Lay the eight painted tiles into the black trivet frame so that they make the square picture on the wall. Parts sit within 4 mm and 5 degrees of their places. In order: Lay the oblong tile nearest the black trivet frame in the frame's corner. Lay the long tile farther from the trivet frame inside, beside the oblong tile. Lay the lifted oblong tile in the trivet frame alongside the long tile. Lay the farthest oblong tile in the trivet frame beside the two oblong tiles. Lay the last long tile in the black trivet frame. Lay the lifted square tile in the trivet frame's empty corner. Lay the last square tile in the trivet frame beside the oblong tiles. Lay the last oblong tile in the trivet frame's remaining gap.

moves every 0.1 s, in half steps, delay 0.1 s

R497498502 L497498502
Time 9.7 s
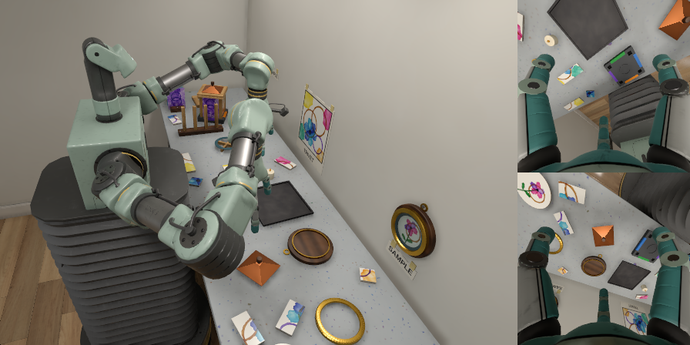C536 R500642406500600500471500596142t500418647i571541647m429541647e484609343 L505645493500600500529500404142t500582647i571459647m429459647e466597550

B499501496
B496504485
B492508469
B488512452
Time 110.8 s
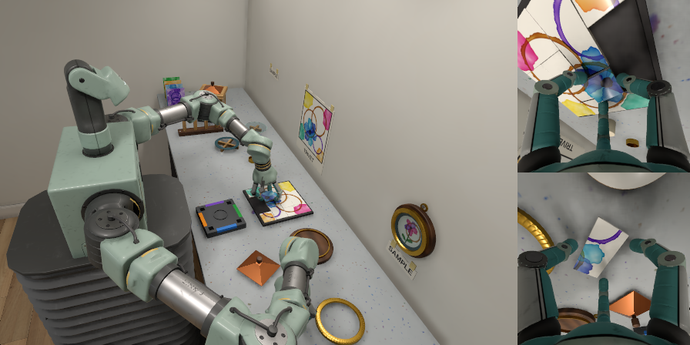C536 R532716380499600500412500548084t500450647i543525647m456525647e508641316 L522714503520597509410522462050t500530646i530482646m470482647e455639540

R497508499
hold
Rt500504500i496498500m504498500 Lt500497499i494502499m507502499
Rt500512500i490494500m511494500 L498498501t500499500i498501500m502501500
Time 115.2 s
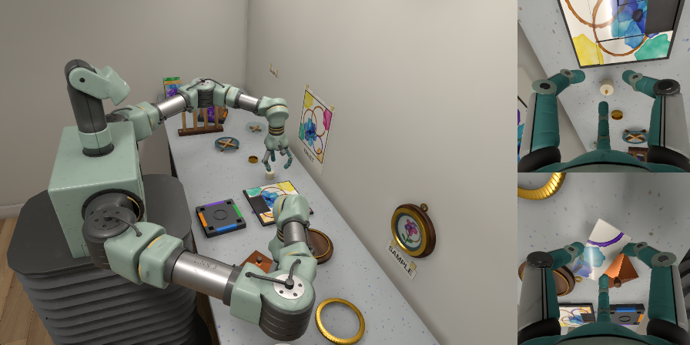C536 R528701404501600500401501512063t500459647i533520646m466520647e518633335 L529692529507600503431507428062t500539647i534480647m466480647e455627540

R470498635501446497500 L510474563495470511500
R470498635501452497500e516490640 L509478549497476507500
R470498635501458497500 L506482534499482503500
R470498635502468496500 L502490521
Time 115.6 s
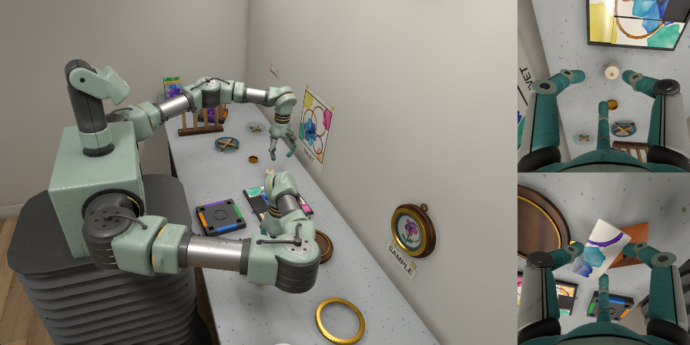C536 R523701427502600500402502479063t500459647i533520646m466520647e523632357 L531688540500600499446500416062t500539647i534480647m466480647e460625535

R469498634502478496500 L498494508
R470498633502486496500
R470496633502490496500
R470496633
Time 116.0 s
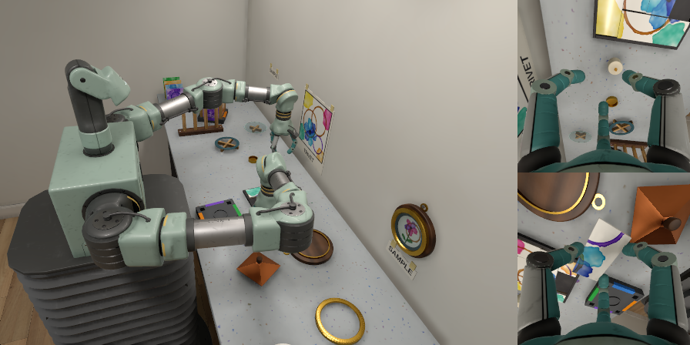C536 R519701450504600501407504464063t500459647i533520646m466519647e523631380 L532687543500600500450500413062t500539647i534480647m466480647e461624534

R472496631
R474498623
R474500613503500498500
R478506596
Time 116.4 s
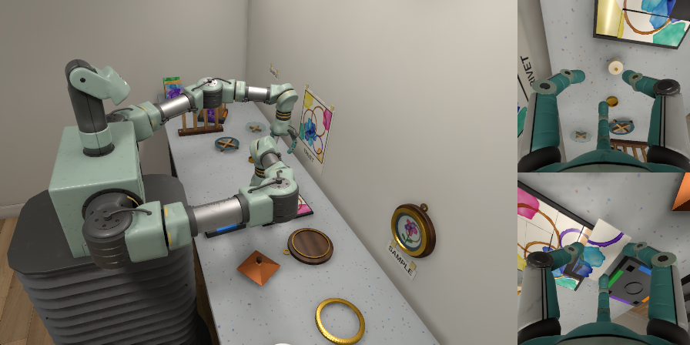C536 R515701473505600501408505461063t500459647i533520646m466519647e516631402 L532687543500600500450500413062t500539647i534480647m466480647e461624534

R480516583
R487528559
R489536541
R494538521
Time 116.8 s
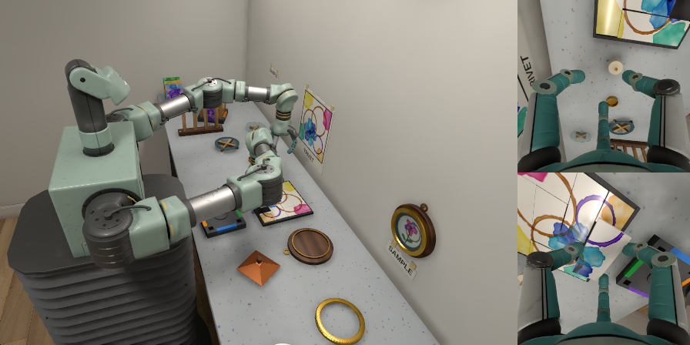C536 R511703489506600502408506461063t500459647i533520646m466519647e509634417 L532687543500600500450500414062t500539647i534480647m466480647e461624534

R497532509
R498520501
hold
hold
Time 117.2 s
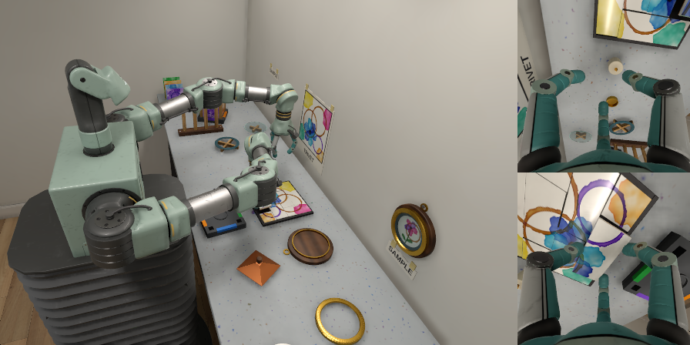C536 R511710492506600502408506461063t500459647i533520646m466519647e506638420 L532687543500600500450500414062t500539647i534480647m466480647e461624534

hold
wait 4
R499496496
R500496493 L497496495
hold
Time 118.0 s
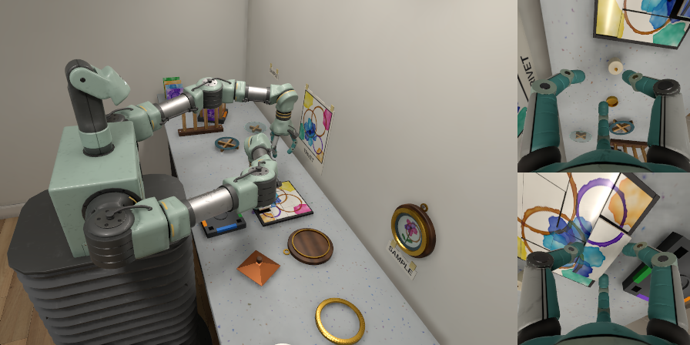C536 R511710492506600502408506462063t500459647i533520646m466519647e506639420 L532687543500600500450500414062t500539647i534480647m466480647e461624534

hold
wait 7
R497504499
R496512501501500497500
R496516501
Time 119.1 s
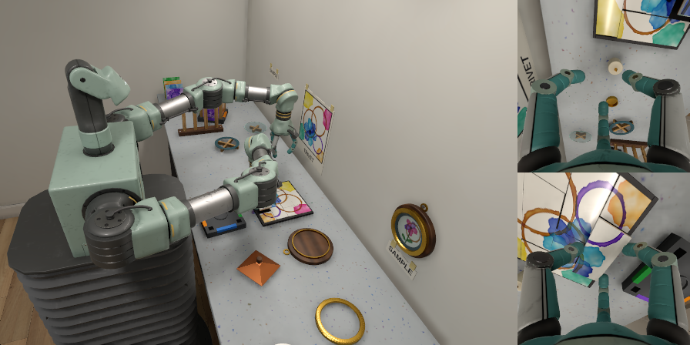C536 R511710491506600502408506462063t500459647i533520646m466519647e506639420 L532687543500600500450500414062t500539647i534480647m466480647e461624534

R497514499
R499510498
R498508497
R498504497
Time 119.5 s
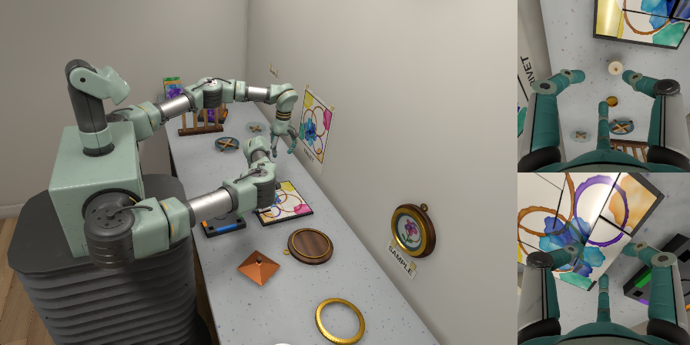C536 R511713492507600503408507462063t500459647i533520646m466519647e506641421 L532687543500600500450500414062t500539647i534480647m466480647e461624534

R498502497t500506499i500496500m502496499
Rt500502500i500499500m501499500
Rt500499500i501500500m499500500
Rt500498500i502501500m498501500
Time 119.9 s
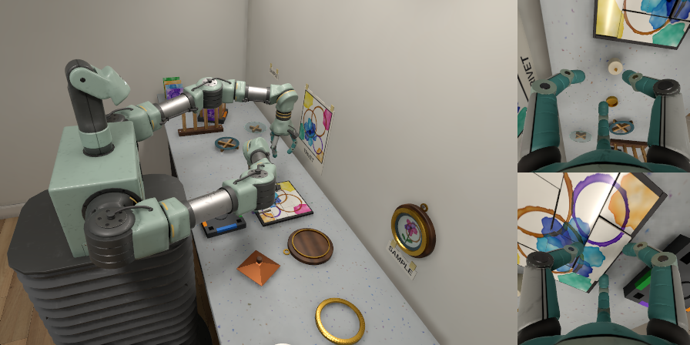C536 R511714492507600503408507462063t500459647i533520646m466520647e506641421 L532687543500600500450500414062t500539647i534480647m466480647e461624534

Rt500497500i503502500m496502500
hold
Rt500499500
hold
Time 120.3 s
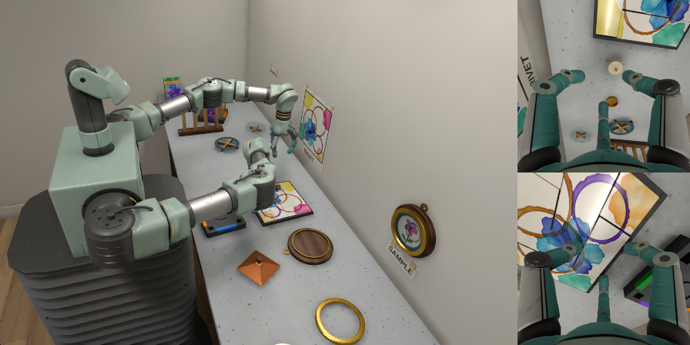C536 R511714492507600503408507462070t500456647i536521646m463521647e506641421 L532687543500600500450500414062t500539647i534480647m466480647e461624534

hold
R497496495
R494496494m499500500
hold
Ri501500500
hold
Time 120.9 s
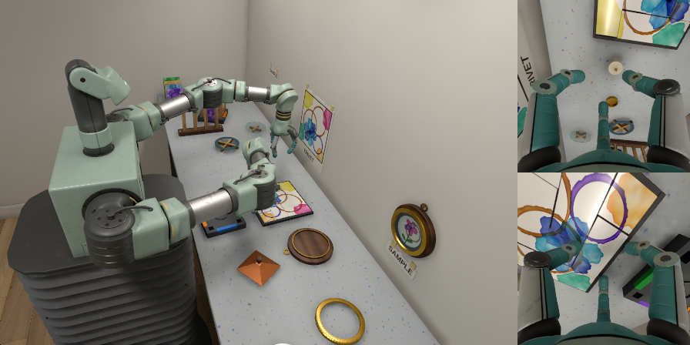C536 R510714492507600503408507462071t500456647i536522646m462521647e506641420 L532687543500600500450500414062t500539647i534480647m466480647e461624534

hold
R498480497t500493499i508504500m493504500
R498460497t500486499i513507500m487508500
R505428497499500503500t500488500m489507500
R512406497i507504500
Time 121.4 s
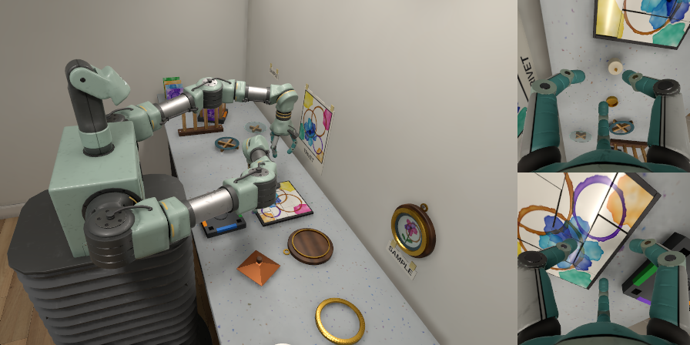C536 R510710491507600503408507462090t500446646i545526646m454526647e506640420 L532687543500600500450500414062t500539647i534480647m466480647e461624534

R533392495499500506500
R549392494499500506500
R560400493497500507500
R562408492
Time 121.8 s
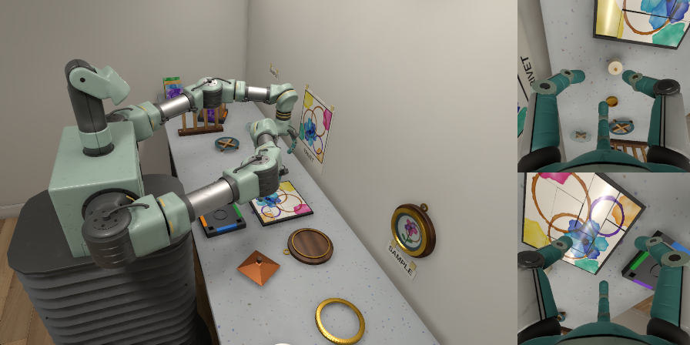C536 R516694491504600502408504462099t500442647i550529646m450529647e507629420 L532687543500600500450500414062t500539647i534480647m466480647e461624534

R558420493496500505500
R550430493498500504500
R543442493499500506500
R536450493
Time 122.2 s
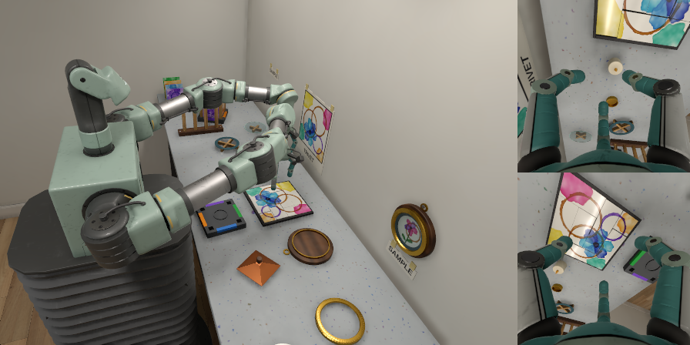C536 R526681491501600500408501461099t500442647i550529646m450529647e504621422 L532687543500600500450500414062t500539647i534480647m466480647e461624534

R526462492
R519470492
R508482494
hold
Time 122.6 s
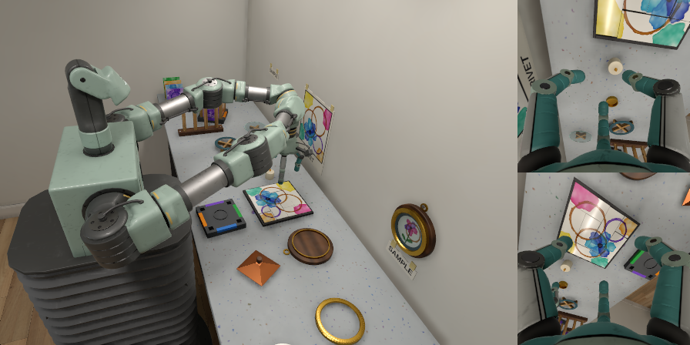C536 R531675490500600500408500461099t500442647i550529646m450529647e501618425 L532687543500600500450500414062t500539647i534480647m466480647e461624534

hold
hold
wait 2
R494498492
hold
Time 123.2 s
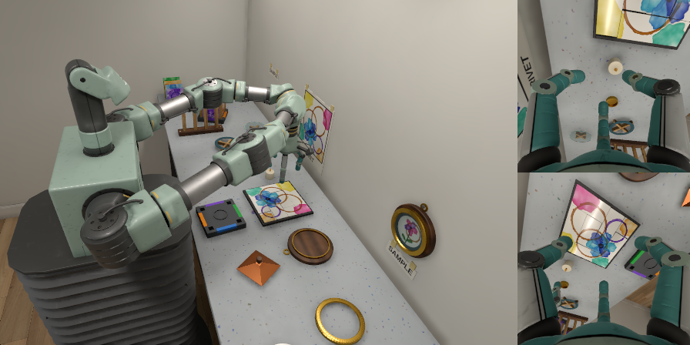C536 R531674490500600500408500461099t500442647i550529646m450529647e500618426 L532687543500600500450500414062t500539647i534480647m466480647e461624534

hold
R497498492500500500500
hold
hold
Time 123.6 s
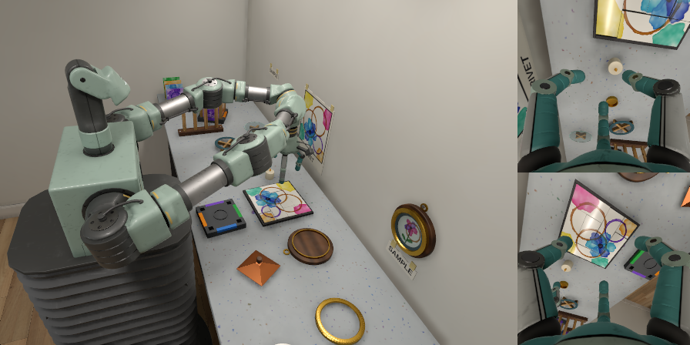C536 R531674490500600500408500461099t500442647i550529646m450529647e500618426 L532687543500600500450500414062t500539647i534480647m466480647e461624534

hold
hold
hold
hold
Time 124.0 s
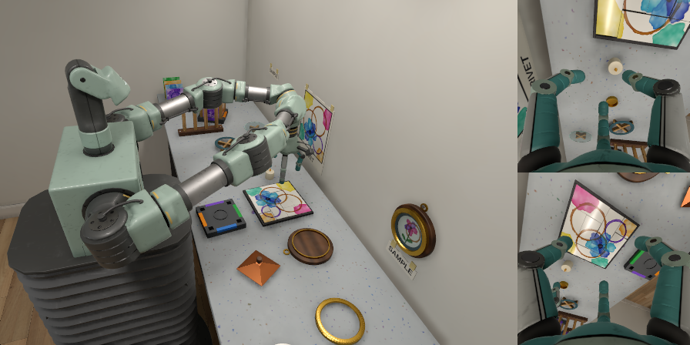C536 R531674490500600500408500461099t500442647i550529646m450529647e500618426 L532687543500600500450500414062t500539647i534480647m466480647e461624534

hold
hold
hold
hold
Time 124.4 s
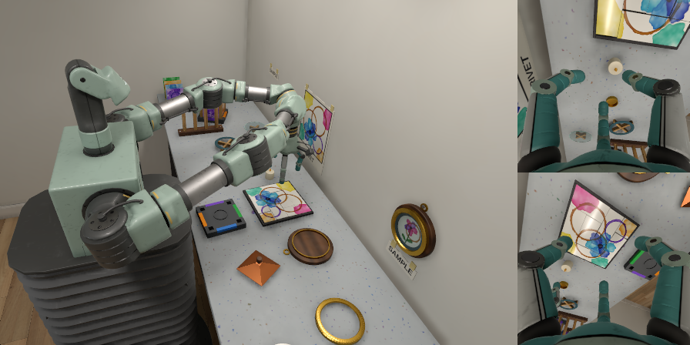C536 R531674490500600500408500461099t500442647i550529646m450529647e500618426 L532687543500600500450500414062t500539647i534480647m466480647e461624534

done
